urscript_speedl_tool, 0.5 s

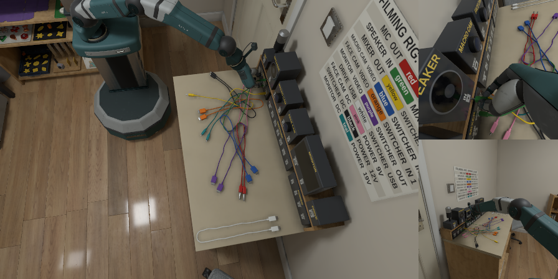R 258 877 645, 72 59 36, 6 47 -88, 0, tips 17 37 124, 16 58 125, 7 45 63. Base. Camera 996, 3 92 38, 100 -4 0

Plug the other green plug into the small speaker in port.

speedl(in_tool([0.014, -0.003, 0.017, 0.01, 0.00, 0.00]), a=5)
rq_move(255)
set_thumb([0.000, 0.000, 0.000])
set_index([0.000, 0.000, 0.000])
set_middle([0.000, 0.000, 0.000])
set_base([0.000, 0.000, 0.000])
